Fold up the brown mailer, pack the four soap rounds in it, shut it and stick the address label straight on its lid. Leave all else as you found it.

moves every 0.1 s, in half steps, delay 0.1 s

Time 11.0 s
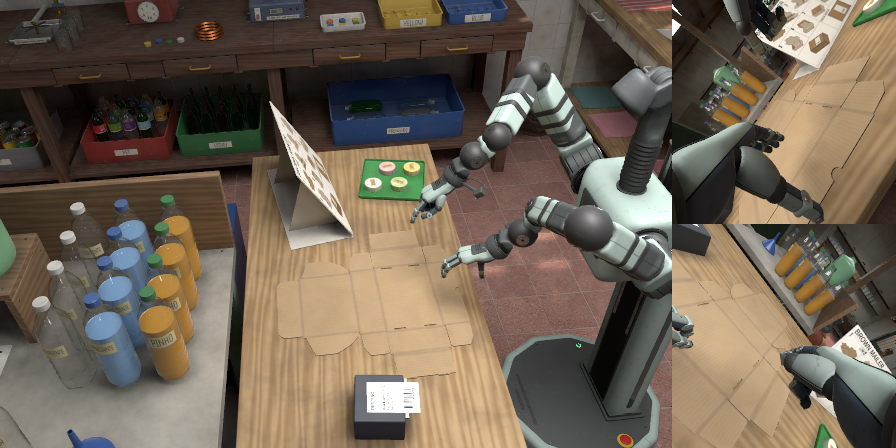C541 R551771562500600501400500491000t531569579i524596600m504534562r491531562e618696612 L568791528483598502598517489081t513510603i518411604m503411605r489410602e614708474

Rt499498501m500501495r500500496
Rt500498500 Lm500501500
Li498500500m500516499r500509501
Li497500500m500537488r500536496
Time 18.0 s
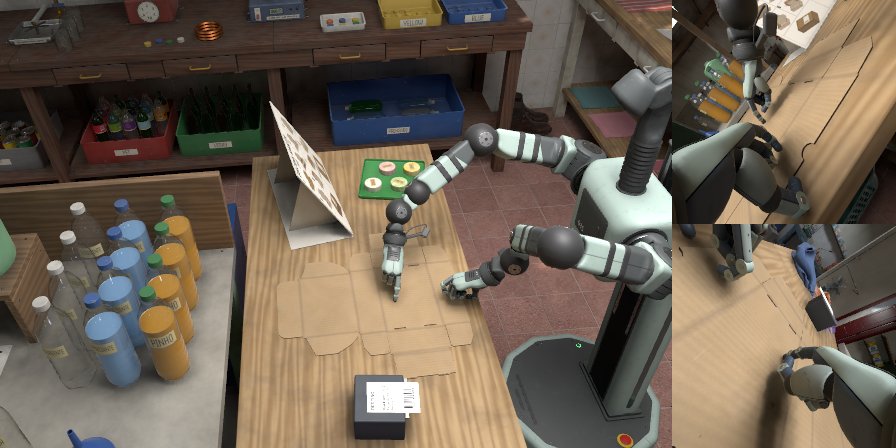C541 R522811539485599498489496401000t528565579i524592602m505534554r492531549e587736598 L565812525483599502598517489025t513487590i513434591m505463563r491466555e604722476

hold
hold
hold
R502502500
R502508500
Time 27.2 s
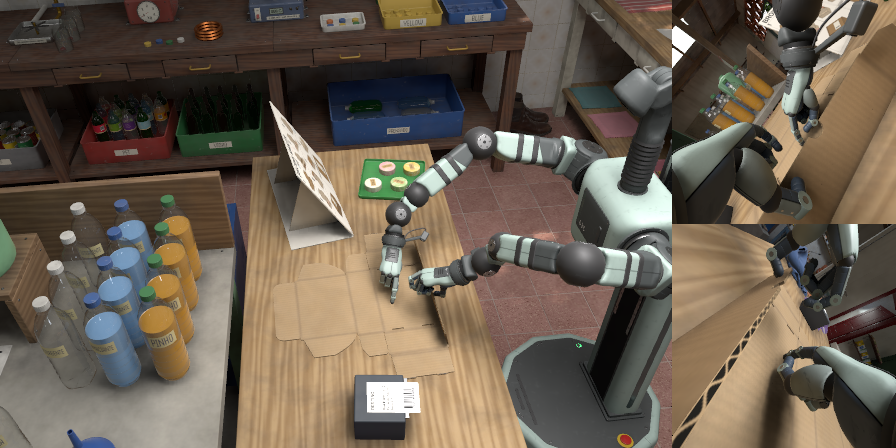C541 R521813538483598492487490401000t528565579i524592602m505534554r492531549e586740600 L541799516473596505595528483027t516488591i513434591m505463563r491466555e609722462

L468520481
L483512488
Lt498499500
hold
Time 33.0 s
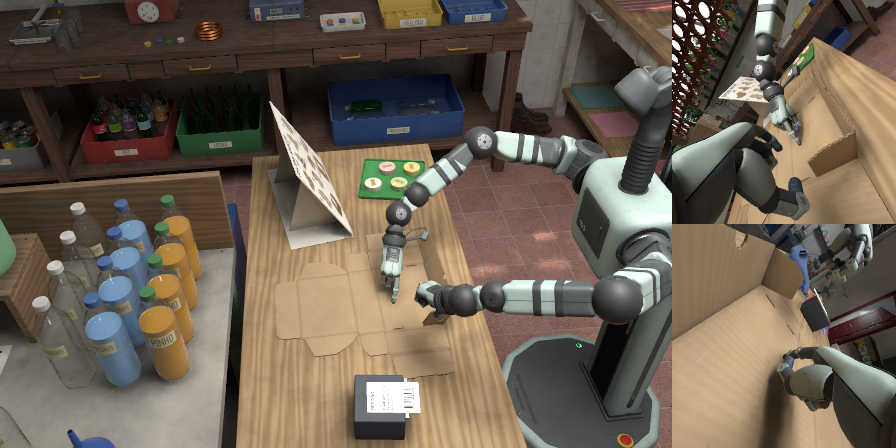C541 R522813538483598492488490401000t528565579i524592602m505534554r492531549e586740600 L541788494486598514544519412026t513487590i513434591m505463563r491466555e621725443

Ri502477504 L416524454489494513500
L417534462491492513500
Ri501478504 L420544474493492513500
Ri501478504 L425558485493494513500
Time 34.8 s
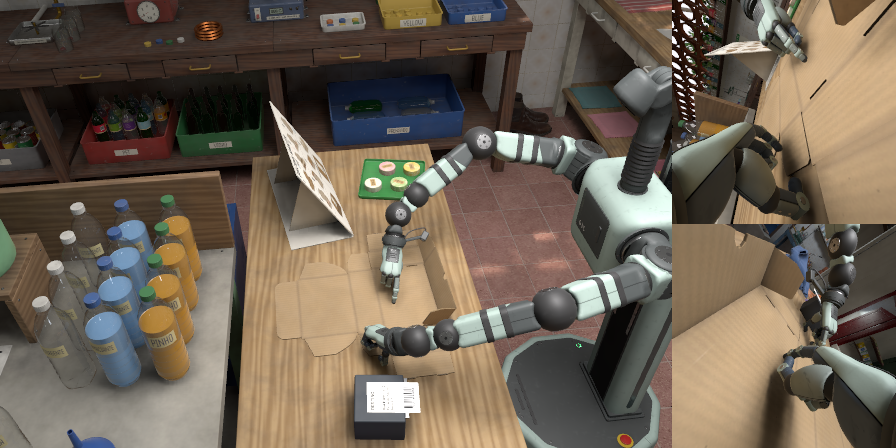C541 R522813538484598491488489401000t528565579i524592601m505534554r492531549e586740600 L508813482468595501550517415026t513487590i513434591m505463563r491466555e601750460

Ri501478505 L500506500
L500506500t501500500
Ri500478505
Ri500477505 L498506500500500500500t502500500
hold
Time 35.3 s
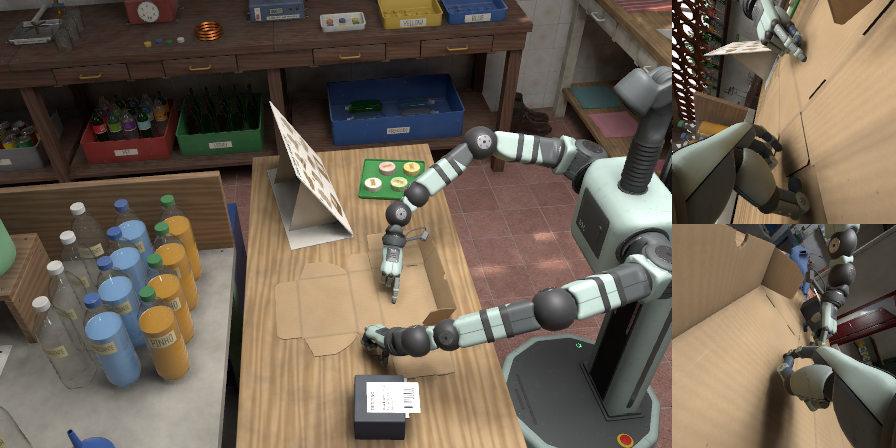C541 R522813538484598492488490401000t528565579i524593602m505534554r492531549e586740600 L508813482468595500550517415026t513487590i513434591m505463563r491466555e601751460

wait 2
L501506506
L503506514
L502506516t501500501
L501506514
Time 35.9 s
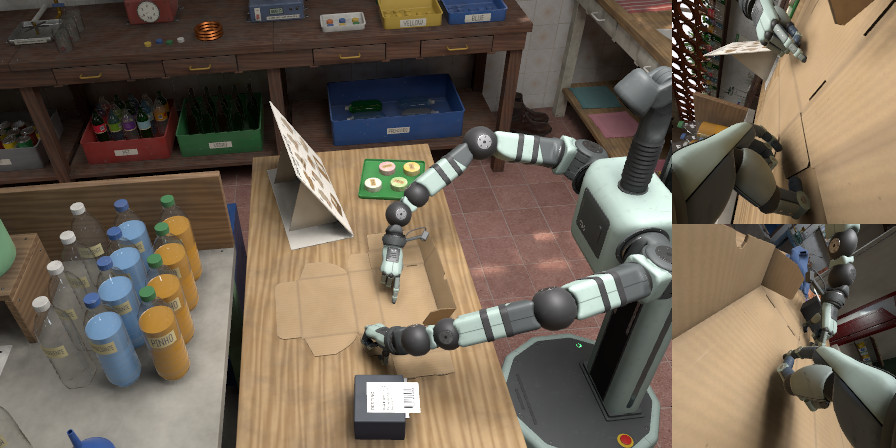C541 R522813538484598491489490401000t528565579i524592602m505534554r492531549e586740600 L508813483468595500550517415026t514487590i513434591m505463563r491466555e601750460

L499506510
L499506508t501500500
Ri501477504 L499506510502502500500t501499500
L499506512
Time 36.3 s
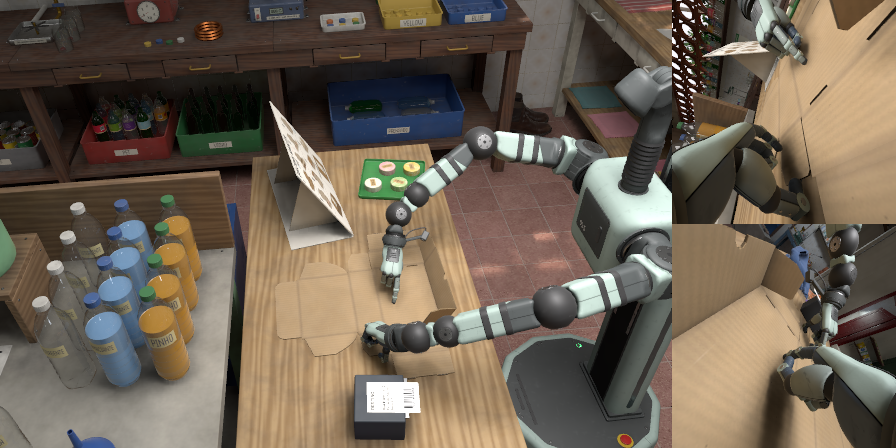C541 R522813538484598492489490401000t528565579i524592602m505534554r492531549e586740600 L508813485468595500550517415027t513488591i513434591m505463563r491466555e600750461

L499506512t502498500
L499506514
hold
Ri501479504
Lt503496499
Lt504496499
hold
Ri501480504 L497506514t504495499
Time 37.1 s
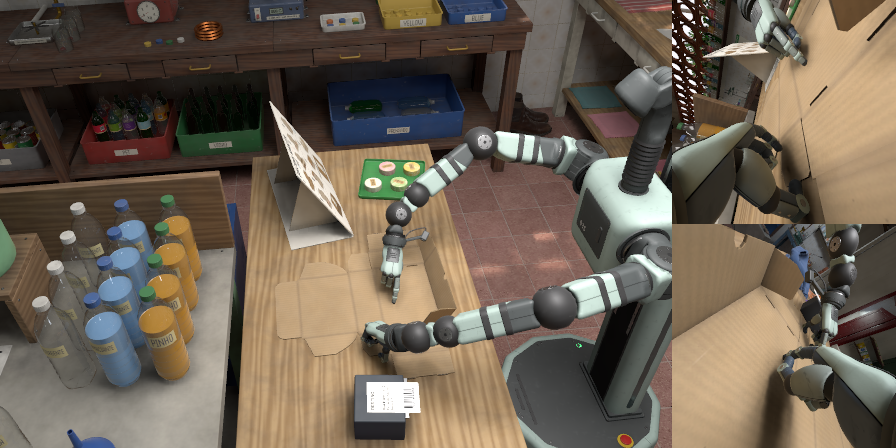C541 R522813537484598492489490401000t528565579i524591602m505534554r492531549e586740600 L508813485468595500549517415027t512488591i513434591m505463563r491466555e600750461

L499506516
Lt504495499
L498508518
hold
Ri501481504 Lt505494498
Lt506494498
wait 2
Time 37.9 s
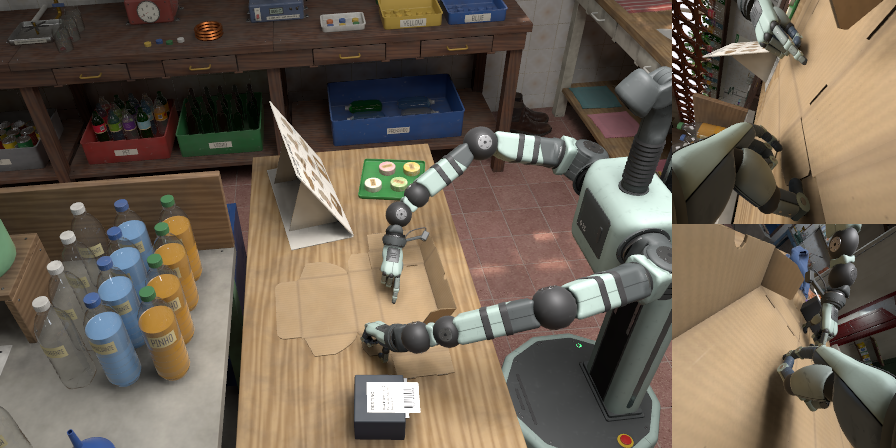C541 R522813538484598492489490401000t528565579i524591602m505534554r492531549e586740600 L508813485468595500550517415027t513488591i513434591m505463563r491466555e600750461

L498504520
Ri502481503 L500500520502502498500t505494498
Ri502482503 L500494520502504498500
R509540507 L500488520t505494497
Ri501481504 L498480520
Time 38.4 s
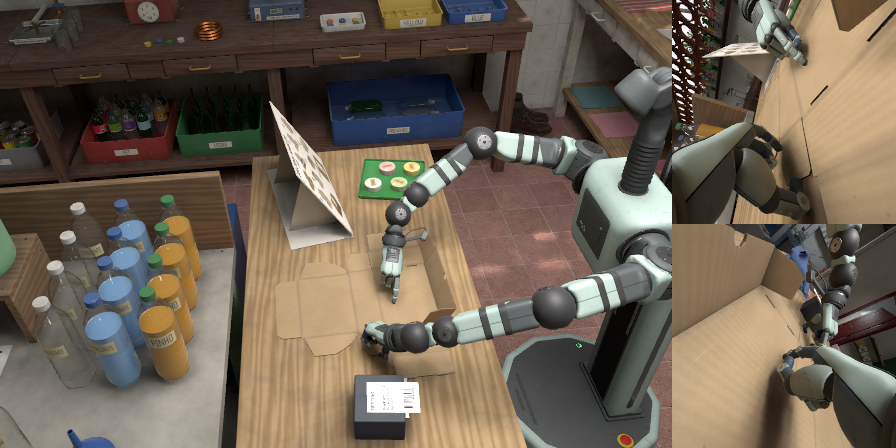C541 R522813538484598491489490401000t528565579i525592602m505534554r492531549e586740600 L508812485469595501549517414026t513488591i513434591m505463563r491466555e600750461

Ri501482504 L500476520
R510540505i500483504 L500476522
L500480524
L497480528
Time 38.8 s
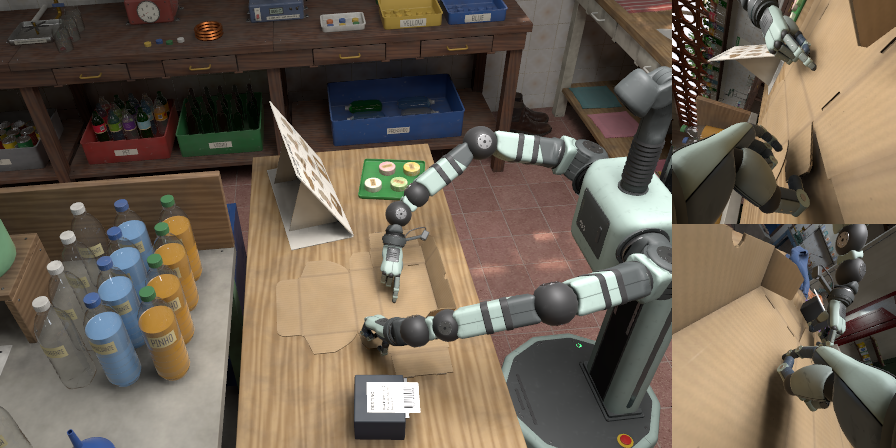C541 R522813538484598492489490401000t528565579i525590602m505534554r492531549e586740600 L508807486468595501548517414024t514485590i513434591m505463563r491466555e601747461

Ri500484504 L497482530t504497498
R507540507 L497486530t504498498
L499490530t504499499
Ri501485504 L500496526t504500499
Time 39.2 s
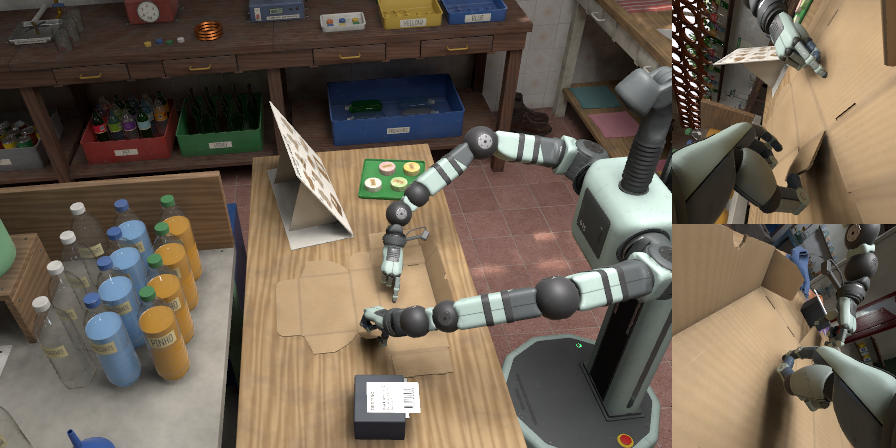C541 R522813538484598492489490401000t528565579i524590603m505534554r492531549e586740600 L508802488468595501548517414023t514484589i513434591m505463563r491466555e601744462

Ri501485504 Lt504501500
hold
Ri501485503 Lt504502500
Ri501485503 Lt504502500
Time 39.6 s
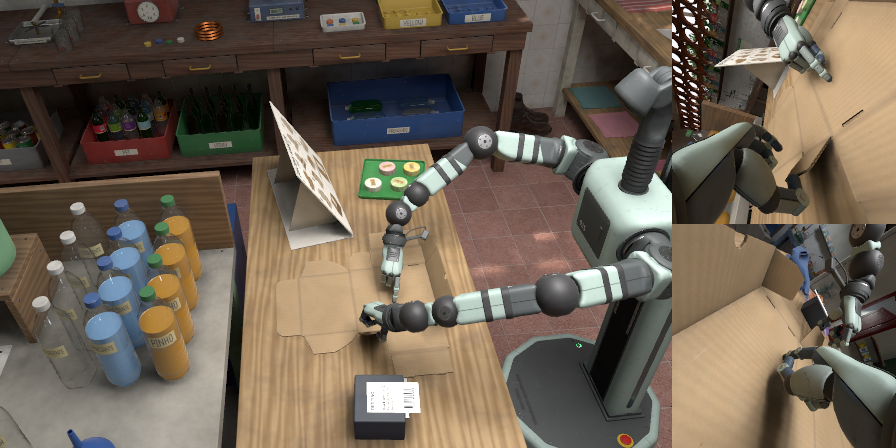C541 R522813538484598492489490401000t528565579i524591603m505534554r492531549e586740600 L507801490468595501548517414024t514485589i513434591m505463563r491466555e601742463

Ri501486503
Lt505501500
L502512504
L504514480
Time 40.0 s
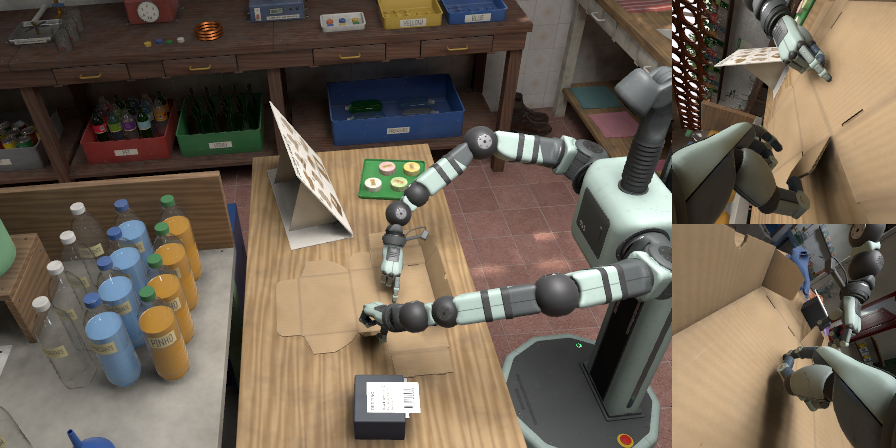C541 R522813538484598492489490401000t528565579i524592602m505534554r492531549e586740600 L507801490468595501548517414026t514487590i513434591m505463563r491466555e601742463

L504524460500498500500
L502538462t499500500
L502550482t495500501
L500546500
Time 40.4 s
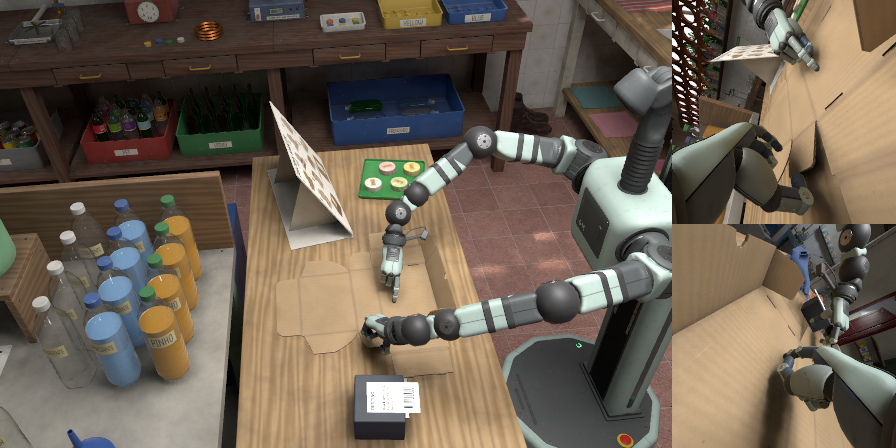C541 R522813539484598492489490401000t528565579i525593602m505534554r492531549e586740600 L508807484468595501549517414025t517487590i513434591m505463563r491466555e601745460

Ri500484504 L499534516
L497516528
L497502532
L496486526
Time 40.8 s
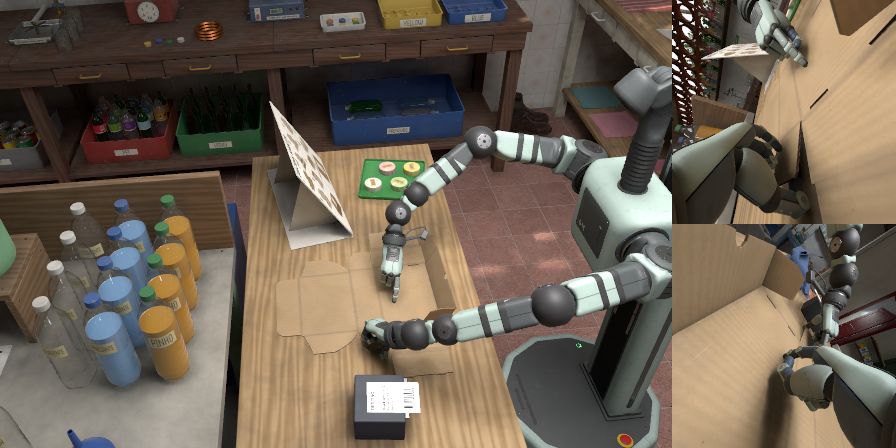C541 R522813538484598492489490401000t528565579i524592602m505534554r492531549e586740600 L508813488468595501549517414025t513487591i513434591m505463563r491466555e600749461

L496472520
L498464522
L497464528
Ri500485504 L494466538
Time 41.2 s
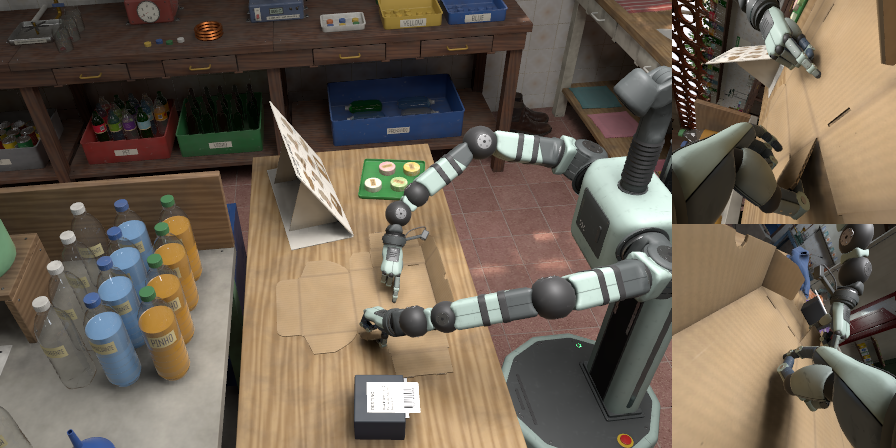C541 R522813538484598492489490401000t528565579i524592602m505534554r492531549e586740600 L507806493468595501549517414026t513487591i513434591m505463563r491466555e600745463

L493470550t500500499
L494478560
L494490564
L494508564
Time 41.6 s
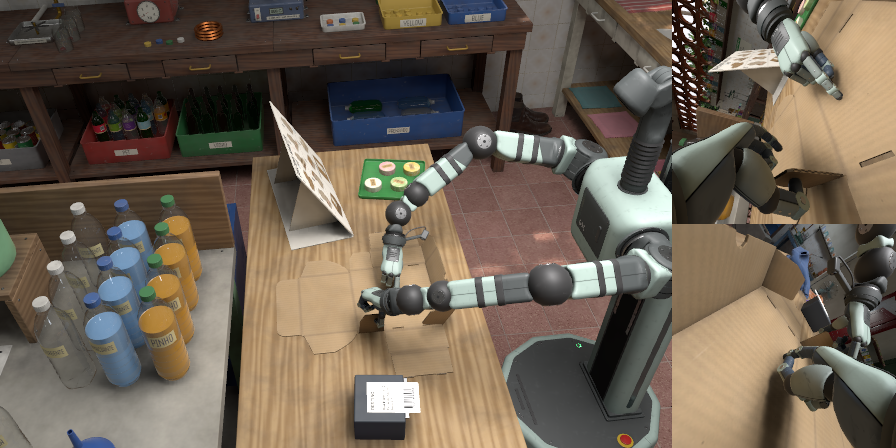C541 R522813538484598492489490401000t528565579i524592602m505534554r492531549e586740600 L506801504468595501549517414026t513487590i513434591m505463563r491466555e599741468

Ri500484505 L495524558
L496536548t501500500
L495538536502500500500
Ri500486504 L498526518
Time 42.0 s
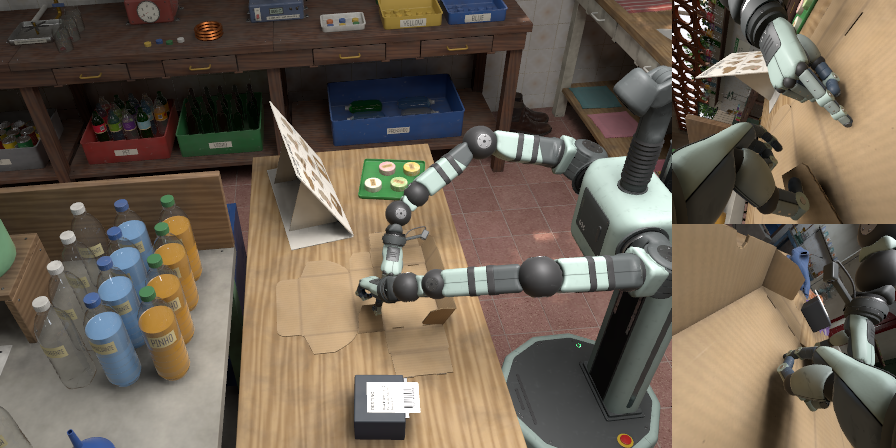C541 R522813539484598492489490401000t528565579i524593602m505534554r492531549e586740600 L505805516468595501549517414026t513487590i513434591m505463563r491466555e596743476

L500502496t501499500
L501474466500500500500
L503460442
L505468428
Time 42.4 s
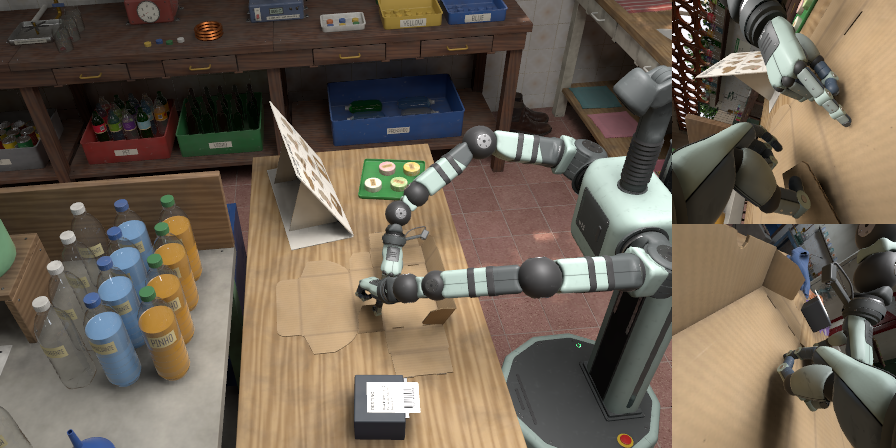C541 R522813539484598492489490401000t528565579i524593602m505534554r492531549e586740600 L505804513468595501549517414025t514487590i513434591m505463563r491466555e596744476

L504486432t499500500
L502498458
Lt499501500
Ri501486503 L498502498
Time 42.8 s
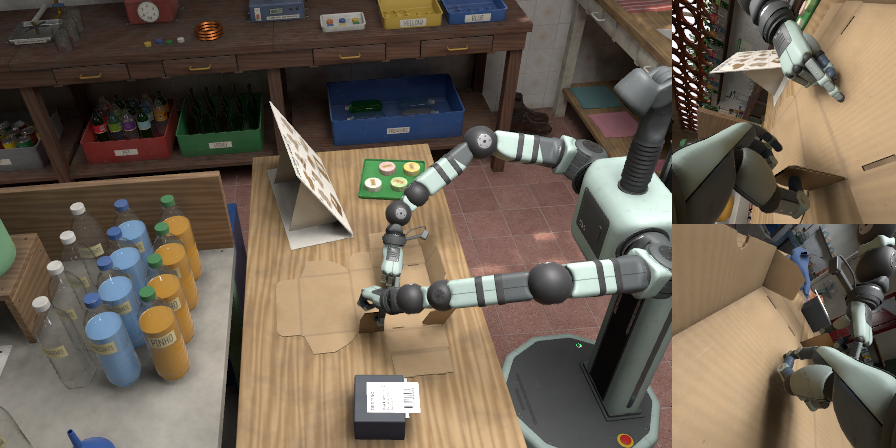C541 R522813539484598492489490401000t528565579i524593602m505534554r492531549e586740600 L506800503468595501549518414025t513486590i513434591m505463563r491466555e599741469

hold
hold
Ri500484503
hold
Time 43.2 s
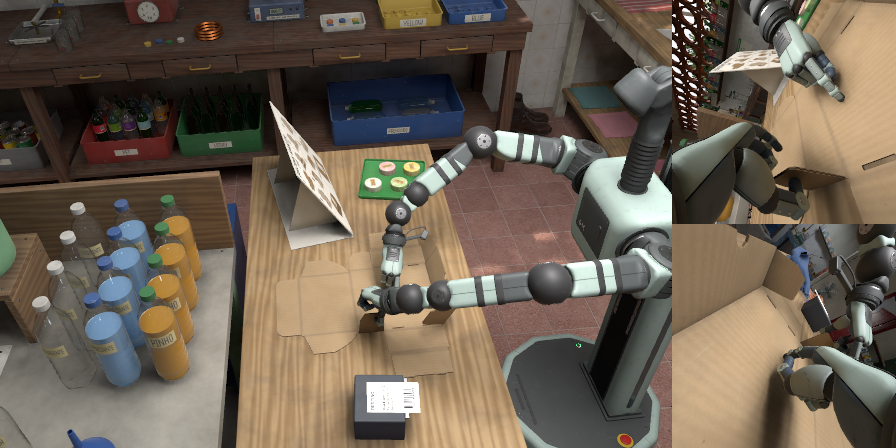C541 R522813539484598492489490401000t528565579i524593602m505534554r492531549e586740600 L506800502468595501549517414026t513487590i513434591m505463563r491466555e599741469

L500502496
Ri500483504
hold
hold
